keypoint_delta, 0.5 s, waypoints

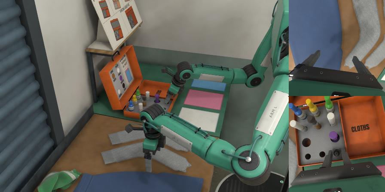R 95 945 1381, -39 91 14, 32 -1 95, 30. L 11 885 887, 0 100 0, 32 0 95, 110. Base. Camera 999, -2 55 83, 100 3 0

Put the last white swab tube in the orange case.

R510442506 L500500500 B500500500
